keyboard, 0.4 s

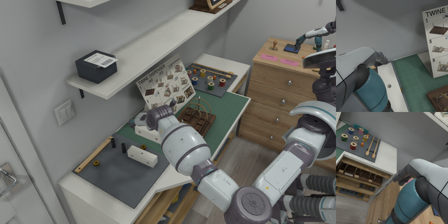R 857 744 1510, 0 100 0, -69 0 72, 119, tips 21 -14 152, 30 130 154, 6 130 155. L -89 851 915, 16 94 29, 87 0 -49, 119, tips 22 26 145, 30 -141 147, 6 -140 148. Base. Camera 1034, 0 63 78, 100 1 0

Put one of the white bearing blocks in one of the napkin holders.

L> d47 r28 w65 q1 thumb 0 1 0 index -1 0 0
